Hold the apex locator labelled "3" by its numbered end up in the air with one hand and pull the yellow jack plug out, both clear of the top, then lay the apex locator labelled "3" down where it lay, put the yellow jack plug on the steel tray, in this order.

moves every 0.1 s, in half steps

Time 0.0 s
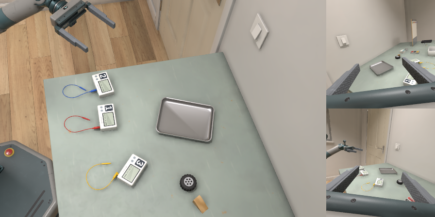C559 R463722281538508592592505462128e367761233 L465735457580507440439505421128e338772485

R497498500 L497498500
R501502507497500500500 L499498496501502499500
R507508520496500501460 L501496489504506499460
R517520543490502504460 L507496475508516500460
R530534570484502506463 L512494460514524501460
R541548594475504509500 L517494444520534501460
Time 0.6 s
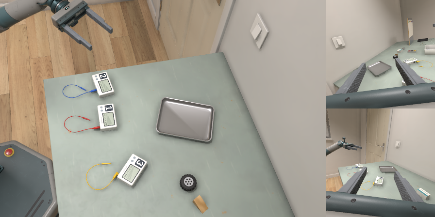C559 R466725286538512592592505461082e369761234 L466734453575509435434508425088e342770489

R549556612471504510500 L519492435523540498460
R551562620470506511500 L521490428524544497475
R551562623470506511500 L521490425526544496500
R552564625468506512500e569490541 L520490420529542493500
R554564623468506512500 L519490416530540492500
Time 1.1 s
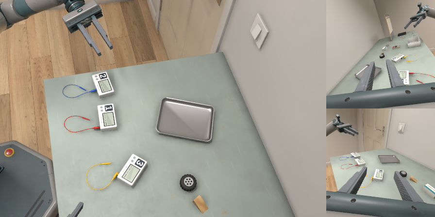C559 R477737310539533586591504458082e379760240 L471733439555521419416520449034e362763502

R554564623468506512500 L518488415533540489500
R553564622468506512500 L518488412533540486500
R553562622468504512500 L518486412532538485500
R553562622468504512500 L518488412532536482500
R553562622468504512500 L516488413532534482500
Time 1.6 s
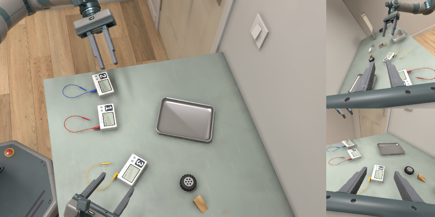C559 R487749332537552577589502455082e396755252 L475731424536534413409534476034e386750512

R551562620468506512500e591466596 L515488414532534479500
R549566615468506512500e585468601 L514488423528530480500
R545572605469506514500e576470603 L511488434524526482500
R535574584471504513500e560476591 L507492454518518487500
R525568561477504510500 L502494472
